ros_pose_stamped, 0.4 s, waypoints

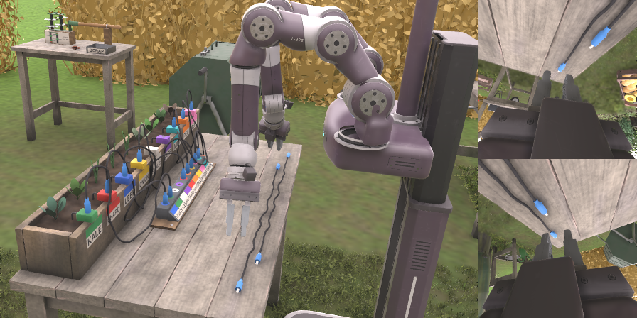R 316 -272 91, -2 -54 -84, 97 -21 11, 23. L 328 347 100, -6 50 -86, -98 -19 -4, 23. Base. Camera 151 1338 716, 16 -91 -39, -98 -20 5
right_pose: {position: {x: 0.3156, y: -0.2715, z: 0.0912}, orientation: {x: 0.757, y: 0.590, z: -0.183, w: 0.214}}
right_gripper: {position: 0.0232}
left_pose: {position: {x: 0.3275, y: 0.3475, z: 0.0997}, orientation: {x: -0.749, y: 0.610, z: 0.186, w: 0.181}}
left_gripper: {position: 0.0232}
base: {forward: 0.0000, left: 0.0000, turn_left: 0.000}

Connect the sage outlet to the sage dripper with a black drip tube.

right_pose: {position: {x: 0.3000, y: -0.2631, z: 0.0524}, orientation: {x: 0.660, y: 0.664, z: -0.245, w: 0.250}}
left_pose: {position: {x: 0.2985, y: 0.4169, z: 0.0511}, orientation: {x: -0.669, y: 0.672, z: 0.227, w: 0.223}}
base: {forward: 0.0000, left: -0.0001, turn_left: 0.000}
